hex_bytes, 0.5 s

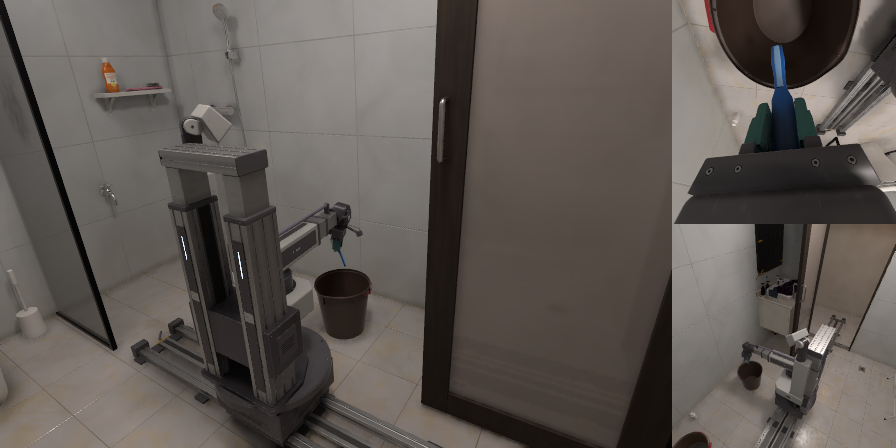R -34 771 1648, -16 99 4, -23 1 -97, 27. Base. Camera 1228, -2 37 93, 100 5 0

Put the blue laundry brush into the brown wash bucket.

86A804A77800800800FEE800800800
